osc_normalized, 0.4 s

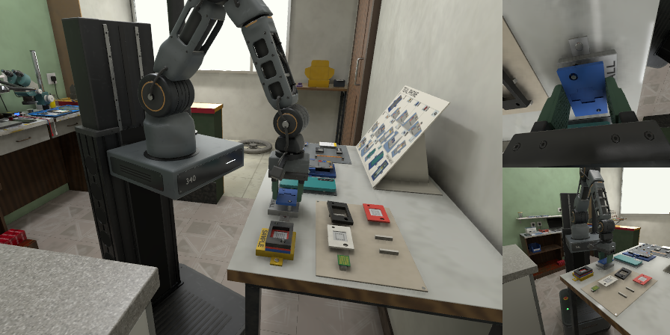R 410 63 46, 0 0 -100, -92 -40 0, 50. Base. Camera 718 -558 386, -52 77 -37, 83 56 1

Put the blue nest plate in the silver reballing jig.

[0.000, 0.000, -0.062, 0.000, 0.000, 0.000, 0.02, 0.000, 0.000, 0.000]
